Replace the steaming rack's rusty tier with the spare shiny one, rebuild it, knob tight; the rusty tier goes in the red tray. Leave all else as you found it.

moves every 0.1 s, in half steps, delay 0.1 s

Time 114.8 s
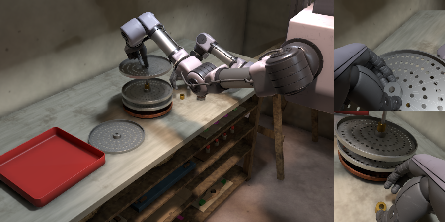C532 R513705626500595468400499498040t515520624i523575625m505575625r489540566l473538559e594678591 L472666602527596512533503406023t516476624i522437626m505438625r488457556l472460551e526648528

R475434496 L453500415t504471490i498518493m500511496
R458448496 L450500410
R441462493 L452512409m500510496
R429474490 L453530411
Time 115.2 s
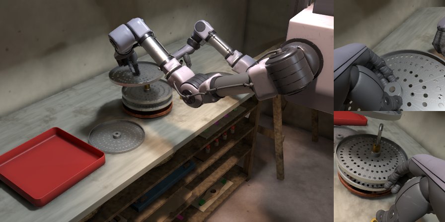C532 R508691626500595468400499498040t515520624i523575625m505575625r489540566l473538559e588672592 L463666584527596512533503406023t517476624i522437626m505438625r488457556l472460550e519654518

R423482489 L456546418
R421486490 L458552422
R420486491 L458556422
R419486490 L458556422
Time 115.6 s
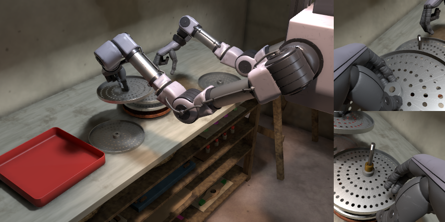C532 R492686623500594467400500498040t515520624i523575625m505575625r489540566l473538559e576660591 L454675566527596512533503405023t517476624i522437626m505438625r488457556l472460550e514660504

R429490480 L462566431
R447498461 L472578451
R466508450 L486590471
R477514445 L496596488
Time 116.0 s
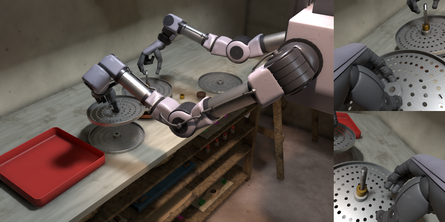C532 R477684618500595467400500498040t515520624i523575625m505575625r489540566l473538559e566647590 L446690551527595512533503405023t517476624i522437626m505438625r488457556l472460550e511665491

R486518451 L499584498
R495522462 L500558503t502471490
R498524474 L501542502
R499526486 L500534500
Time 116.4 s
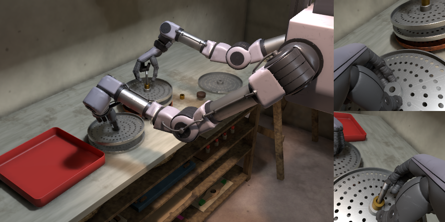C532 R474688607500595468400499498040t515520624i523575625m505575625r489540566l473538559e565651582 L446708549527595512533503405023t517476624i522437626m505438625r488457556l472460550e513667490

R500520497 L500522500
L498508501
L500506500
hold
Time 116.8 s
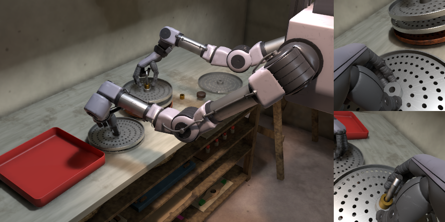C532 R474692605500595468400499498040t515520624i523575625m505575625r489540566l473538559e566652581 L446712550527596512532503405023t516476624i522438625m505439625r488457556l472460550e513667491

hold
hold
Lm500509497
R500500503
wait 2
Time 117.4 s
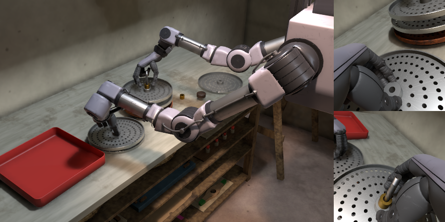C532 R474692606500595468400499498040t515520624i523575625m505575625r489540566l473538559e566652581 L445712550527596512532503405023t516476624i522438625m505439625r488457556l472460550e513667490

hold
Rt500503500i500497500m500497500 Lt502485496i499509497m500504498
R500502500t500506500i499493500m500494500 Lt500501500i500501500m500501500
Rt500509500i499490500m500491500 L502504499i500499500m500499500
Rt500511500i499489500m500489500
Rt500510500i499489500m500489500 Lt500499500i500499500m500498501
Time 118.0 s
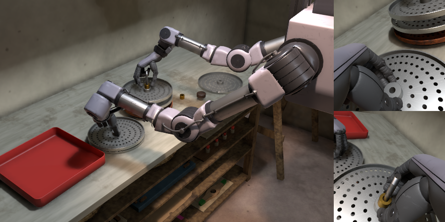C532 R474692606500595468400499498029t515525624i522568625m505569625r489540566l473538559e566652581 L445713550527596512533503405026t516479625i522437626m505439624r488457556l472460550e513667491

Rt500506500i500495500m500496500 Lt500500499i500499500m500497501
Rt500497500i500499500m500496500 Lt500503500i501494500m500493501
Rt501506498i500495498m500498499 Lt500506500i501490500m500486501r500502504l500501504
Rt502517494i499490496m500493497r500501498l500500498 Lt500508500i501488500m500481501r500501505
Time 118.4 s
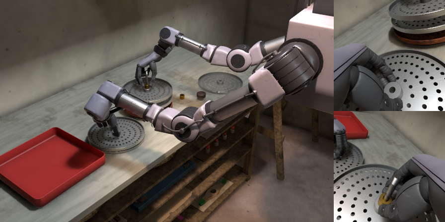C532 R474692606500595468400499498017t515529625i522562626m505560625r489540566l473538559e566652581 L445713550527596512533503405028t516480624i522435626m505437624r488457556l472460550e513667491

Rt503528490i499486495m500490495r500500497 Li501490500m500479501r500501505l500501504
Rt503528489i499485495m500490495l500500497 Lt499503500m500482501r500501506l500501504
Rr500500497 Ll500501504
Rt503518494i499489496m500494497r500500497l500500498 Lr500501504l500501504
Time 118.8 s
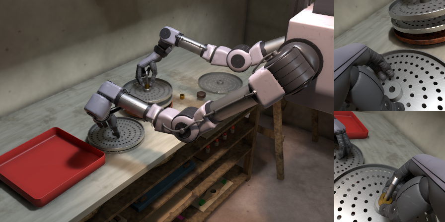C532 R474692606500595468400499498012t514532624i522560625m505558624r489540563l473538557e566652581 L446713550527596512533503405052t516487624i523422626m505417624r488458562l473461555e513667490

Rt504520494i499488496m500493497l500500498 Lm500498501r500501502
Rt505524491i499486495m500491496r500500497l500500498 L502496499t500499500m500502501
Rt504519494i499489496m500493497l500501498 L503482500m500504501
R500488500r500501497l500501498 L502470506m500505500
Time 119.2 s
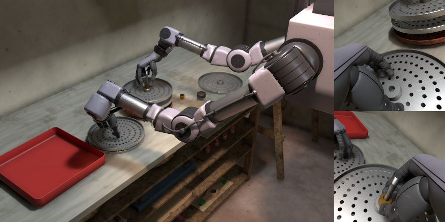C532 R474692606500595468400499498013t514531624i522560626m505558624r489540560l473538555e566652581 L446712550527596512533503405055t515487624i523421626m505412625r489460566l473462559e513668490

R499468498l500501498 L502464513m500505500
R497444500i499488496r500501498l500501498 L506462525m500505500
R499426498t504520493r500501499 L510460535t500493499i500503499m500503499
R500420500t504523492i499486495m500492496r500501499l500501499 L512460543t500499500i500500499m500501500
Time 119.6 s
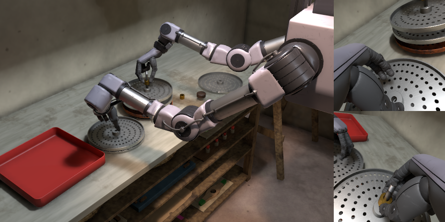C532 R474686606500595468400499498013t514531624i522561626m505558624r488541557l473539552e565651581 L447705553527596512533503405051t515486624i523421626m505419625r489460566l473462559e513667492

R500424500t504525490i499485494m500491495r500502499l500501499 L514458549i500499500m500501500
R499438498t504523492i499486495 L515460551
R499456498t503518494i499488496m500494497 L515464551t500502500
R507474507t503521492i499486495m500493496 L516466553
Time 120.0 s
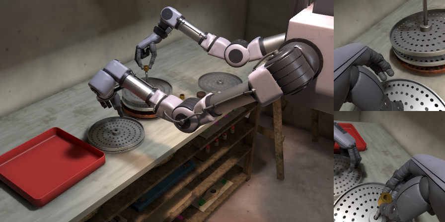C532 R474670606500595468400499498012t515532624i522561626m505558624r488543556l472540551e563646582 L449696563527596512533503406048t515484624i523421625m505421625r489460566l473462559e514664500

R522494524t503519493i499487495m500494497 L517470554
R537508540t503518494i499488496 L518476559
R549518554 L518484559
R555532559 L519490563
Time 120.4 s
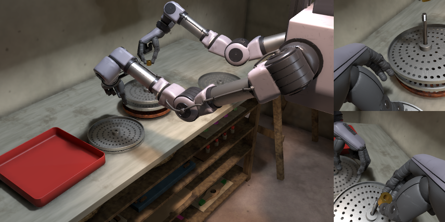C532 R478667610500595468400499498012t515532624i522561626m505558624r488543555l472540551e565647585 L453690575527595512533502405049t515485624i523421625m505421625r489460566l473462559e515658509

R557548558 L520494562
R555562556 L519494563
R550562552 L519496560
R548564552 L524498557
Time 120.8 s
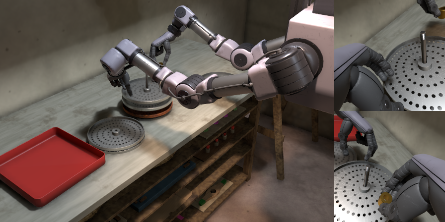C532 R490677623500595468400499498012t515532624i522561626m505558624r488543555l472540551e573656592 L456688589527595512533502405049t515485624i523421625m505421625r489460566l473462559e517651518

R545570549 L534502550
R539576541 L542506541
R533586533 L547510535
R524586527t503520493i499485495m500493497 L546512526
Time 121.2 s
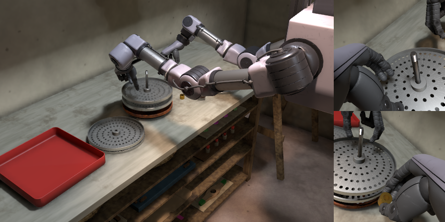C532 R499692634500595468400499498012t515532624i522561626m505558624r488543555l472540551e581662598 L463688600527596512533502405049t515485624i523421625m505421625r489460566l473462559e521648524

R520582520t504523491i499484494m500491496 L540516518
R513568515t504526490i499483493m500490495 L531520512
R506550508 L522520506
R502538503 L512520503
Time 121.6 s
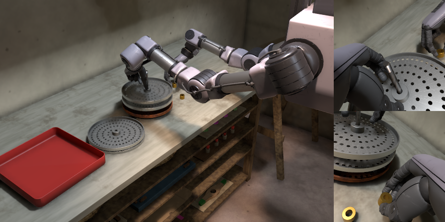C532 R504710639500595467400499498012t515532624i522561626m505558624r488543555l472540551e585664601 L472692605527596512533503406049t515485624i523421625m505421625r489460566l473462559e528653526

R500530500 L504520502
R500522500t504518494i499487496m500494497 L502518499
hold
hold
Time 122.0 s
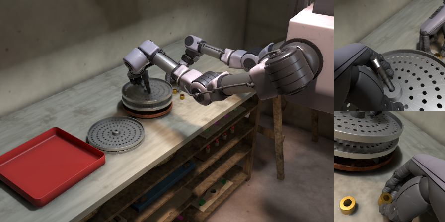C532 R504717639500595468400499498012t515532624i522561626m505557624r488543555l472540551e585663601 L474695605527596512533503406049t515485624i523421625m505421625r489460566l473462559e530655526

R499502498i499487495
Rt502518494
Rt502519494i499486495
Rt501510497i499493498m500497499 L502504499t500496500i500504500m500503500
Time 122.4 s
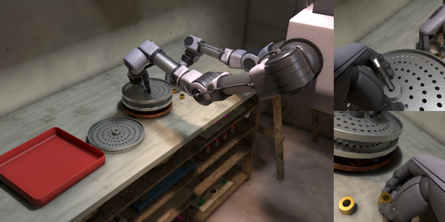C532 R504717639500595468400499498012t516532624i522561626m505557624r488543555l472540551e585663601 L474696605527596512533503406049t515485624i523421625m505421625r489460566l473462559e530655526

R502500499t501500500i500500501m500500501 L502506499t500493500i499507500m500507500
Ri500501500m500501500 Lt500490500i499510500m500510500
Rt500499500 Lt500489500i499511500m500512500
R500500500i500501499m500501499 L502506496t500490500i499511500m500512500
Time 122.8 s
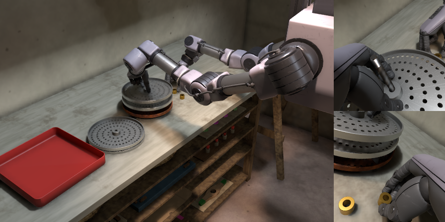C532 R504717639500595468400499498015t516530624i522562627m505558625r488543555l472540551e585663601 L473696606527596512533503406038t515480624i523427625m505425625r489460566l473462559e530655526

Rt500499500m500502500 Lt500503500i499506500m500512500
Rt500496500i500505500m500506501 Lm500506500
Rt500492500i501508500m500510501r500498504l500499504 Li500500499m500507499
Rt500490500i501510500m500513501r500497506l501497505 Lt499490499i500504499m500503499
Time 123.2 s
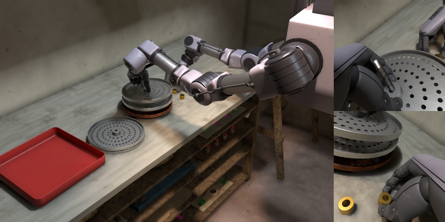C532 R504717640500595468400499498019t516529624i522564626m505560624r488543555l472540551e585663601 L474695606527596513533503406028t516479625i522436626m505435626r489460566l473462559e530655526

Rr500498507l501498506 Lt500480496i499510497m500508496r500500498l500500498
Rt500497500r500499506l500499505 Lt502470492i499515496m500513494r500500497
Rm500502500r500499505 Lt503471490i499516494m500514493l500500497
Rl500500502 Li499517494m500513495r500500497
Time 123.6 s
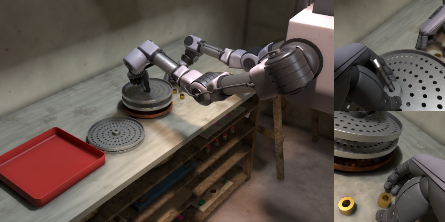C532 R504717639500595468400499498039t516519624i523574626m505573625r489541563l473538557e585663601 L474696605527596512533503406023t515475624i522436625m505437624r489460564l473462558e530655526

R500502497m500501500l500500501 Lr500500497l500500498
Ll500500498
Lm500512495r500500497l500500498
hold
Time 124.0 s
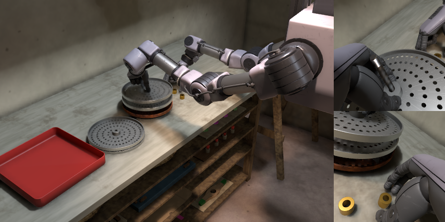C532 R504717639500595468400499498039t516520624i523574626m505574625r489540566l473538559e585663601 L474696605527596512533503406023t515475624i522437625m505437625r489460560l473462555e530655526

Lr500499497l500499498
Rm500501501 L500502497
L500488497
L500468497r500499499l500499498
R502502499 L500442497t504475492m500512495
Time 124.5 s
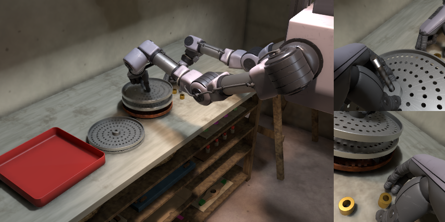C532 R504717639500595468400499498039t516520624i523574626m505574625r489540566l473538559e585663601 L474695605527596512533503405023t515474624i522436626m505437625r488459557l473461553e530655526

Rm500501500 L499428498t504473491i499518494m500513495r500499499
L499422498r500499499l500499499
Rm500501500 L500420500t504475492i499517494m500511495r500499499
L500430500t504477493i499516495m500510496
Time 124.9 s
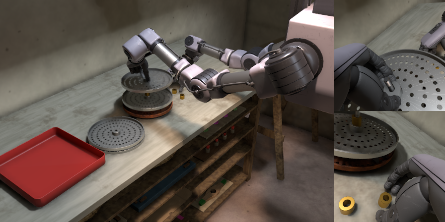C532 R504717639500595468400499498040t516520624i523574626m505574625r489540566l473538559e585663601 L474681605527596512533503406023t515474624i522436626m505437625r488458556l472460551e529652528

R500500497 L499444498t504480494i499514495m500509496
R500486497 L499458498t503479494i499515495
R499472498 L498468497t503476492i499516494m500510496
R498456501 L490482483t503473491i499517494m500511496
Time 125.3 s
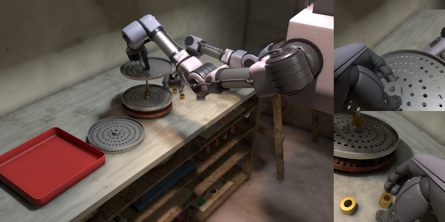C532 R504716639500595468400499498040t516520624i523574626m505575625r489540566l473538559e585664601 L474668605527596512533503406023t516475624i522436626m505437625r488457556l472459550e528648530

R497448500 L480494462t503471490i499518493
R494442495m500499500 L468500439m500511495
R486440491 L459500423t504472490
R467450482 L455498417
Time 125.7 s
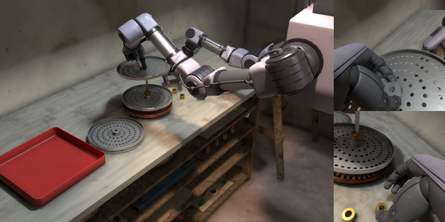C532 R504705639500595468400499498040t516520624i523574626m505575625r489540566l473538559e585664601 L470666597527596512533503406023t515475624i522437625m505437625r488457556l472459550e525650526

R451464474 L453502415
R440474465 L453516415
R437480464 L457534420
R437484464 L461550429
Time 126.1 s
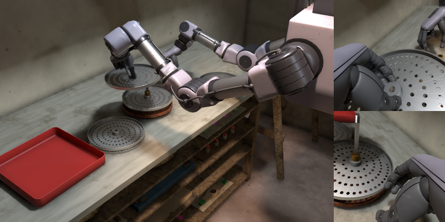C532 R494696633500595468400499498039t516520624i523574626m505574625r489540566l473538559e578658598 L460668578527596512533503406023t515475624i522437625m505438625r488457556l472459550e517656514

R439486463 L466562436
R439486460 L466566436
R442490458 L465568434
R456498450 L464568437
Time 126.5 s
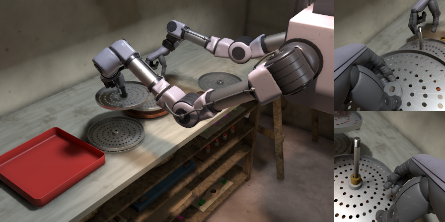C532 R481693624500595467400499498039t516520624i523574626m505574625r489540566l473538559e569647594 L453681563527595512532503405022t515475624i522437625m505438625r488457556l472459550e514662501

R472504441 L468568439
R485514439 L478572452
R494518447 L486574471
R497520462 L493562490
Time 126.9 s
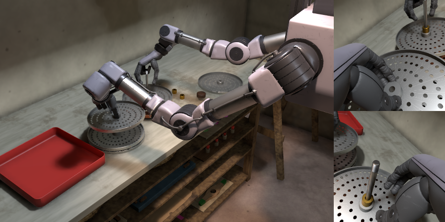C532 R474694612500595468400499498039t516520624i523574626m505574625r489540566l473538559e566648586 L446696550527595512532502405022t515475624i522437625m505438625r488457555l472459550e512666491

R498522474 L497542500
R498524484 L498534501
R500522493 L500528500
R500514500 L501516502
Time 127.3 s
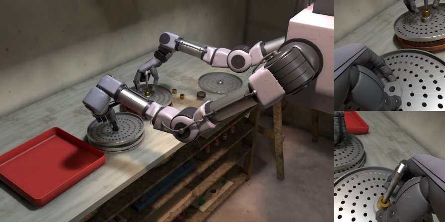C532 R474699605500595468400499498039t516520624i523574626m505574625r489540566l473538559e566653581 L445707549527595512533503405022t516475624i522437625m505438625r488457555l472459550e512667490

Lt504471490m500509497
hold
hold
R502500499t499502500i500497500m500498500 Lt503477494i499513496m500507498
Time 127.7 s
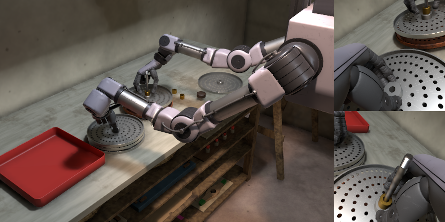C532 R474700605500595468400499498039t516520624i523574626m505574625r489540566l473538559e566653581 L445709549527596512533503405023t516475624i522437625m505438625r488457555l472459550e513667490

R502502499t499505500i499494500m500495500 L502504499t501492499i500504499m500502500
Rt500508500i499491500m500491500 Lt500501500i500499500m500499500
Rt500510500i499489500m500490500
Rt500511500i499493500m500489500 Lt500500499i500499500m500498500
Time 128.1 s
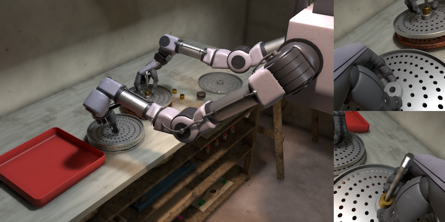C532 R474701605500595468400499498030t515524624i522569626m505569625r489540566l473538559e567653581 L445708549527596512533503405025t516477625i522437625m505438625r488457555l472459550e513667490

Rt500509500i499493500m500495500 Lt500500499i500499500
Rt500499500i500497500m500497500 Lt500502500i500497500m500496501
Rt501509497i499493498m500497498r500501499l500500499 Lt500505500i501492500m500490501r500501503l500501502
Rt502520492i499488495m500492495r500500497l500500497 Lt500507500i501490500m500484501r500501505l501502505
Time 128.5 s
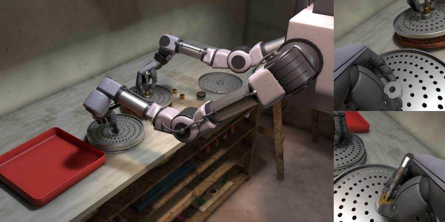C532 R474701605500595468400499498016t515530625i522562626m505561626r489540566l473538559e567653581 L445709549527596512533503406028t516479624i522435625m505437624r488457555l472459550e513667490

Rt503528489i499485494m500489494 Lt500507500i501489500m500479501r500501505l501502506
Rt504527489r500500497 Lt499504500m500481501r500501506l501502506
Rt504527489i499484494m500489495r500500497l500500498 Lm500486501r500501505l500501504
Rl500500498 Lr500501504
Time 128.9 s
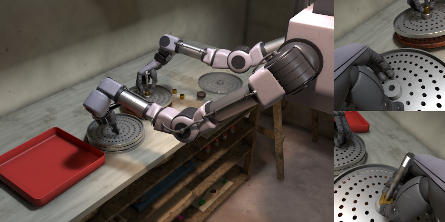C532 R474701605500595468400499498013t514532624i522560626m505559624r489540563l473538556e567653581 L445709549527596512533503406050t516486624i523423626m505419624r488459561l473462557e513667490

Rr500500497l500500498 Lm500497501r500501503l500500501
Rt505527489l500501498 Lm500500501l500500501
R500484500r500501497l500501498 L503492500t500499500m500504501
R500464500 L503480500
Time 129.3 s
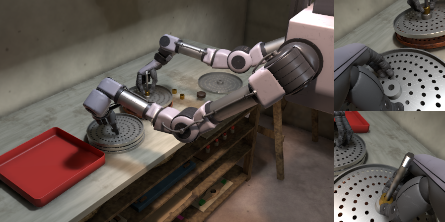C532 R474700605500595468400499498012t514532624i522560626m505559624r489540559l473538554e567653581 L445708549527596512533503406053t515486624i523422625m505413625r489460566l473462559e513667490

R499440498r500501498l500501498 L503472510t500499500m500505500
R497422500 L504474519m500505500
R498412501 L509478533t500495500i500502500m500502500r500500499
R500410500r500501499l500501499 L513482542t500501500i500499500m500502500r500499500
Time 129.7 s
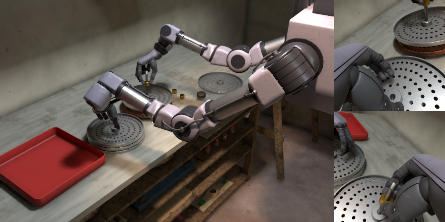C532 R474686605500595468400499498012t514532624i522561626m505559624r488541557l472539551e566652581 L446703552527596512533503406049t515485624i523422625m505419625r489460566l473462559e513667491

R499420498 L515486551t500501500i500499500m500501500r500499500
R497430500 L517488557i500499500r500500501
R500446500 L519492560m500501500r500501500
R502464499 L516492560
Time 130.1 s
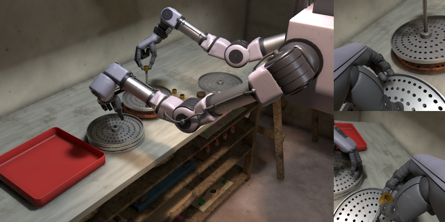C532 R474670605500595468400499498012t514532624i522561626m505559624r488542556l472540551e563647581 L450700564527595512533502405049t515485624i523421625m505421625r489460566l473462559e514664499

R517482500 L518492559
R537498503 L518492559
R560516504 L519492560
R576526502 L519492560
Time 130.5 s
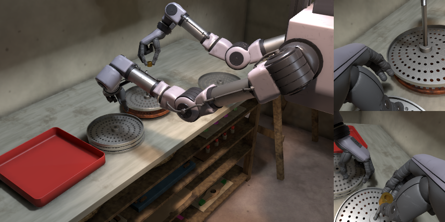C532 R479667606500595468400499498012t514532624i522561626m505559624r488542556l472540551e564649581 L453699577527595512532502405049t515485624i523421625m505421625r489460566l473462559e516660508

R576542502 L518492556
R570562504t506526490i499483494m500489496r500501500 L518492556
R567574504 L521492559
R564574503 L522494558
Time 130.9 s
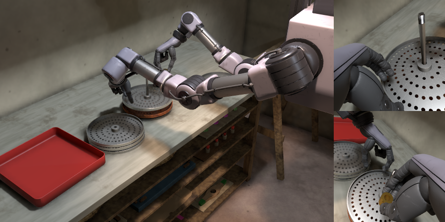C532 R495678607499595468400499498012t515532624i522561626m505558625r488543556l472540551e574665578 L457697590527595512533502405049t515485624i523421625m505421625r489460566l473462559e517653517

R564578503i498482493 L528498552
R561574503 L535502541
R561574503t503525491m500491496 L543506533
R561574503 L546510526
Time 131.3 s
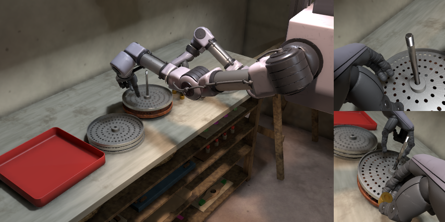C532 R509694607500595468400499498012t516532624i522561626m505558625r488543556l472540551e587678575 L464697600527595512533502405049t515485624i523421625m505421625r489460566l473462559e520648523

R558574502 L543516518
R551566502t503523491i499483493m500492496 L534518513
R533556501t503522491 L523520508
R514544502t503522492i499484494m500493496 L516520505
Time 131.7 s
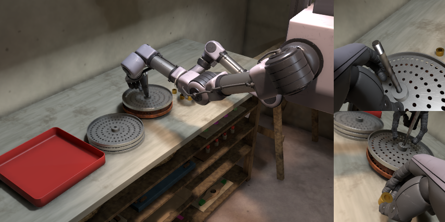C532 R521710608500595468400499498012t515532624i522561626m505558625r488543556l472540551e600687574 L472700604527596512533503406049t515485624i523421625m505421625r489460566l473462559e527654525

R503534500t503523491i499483494m500492496 L508518501
R500528500t503526490i499483493m500491496 L503518500
R500518500i499482493 L500514500
hold
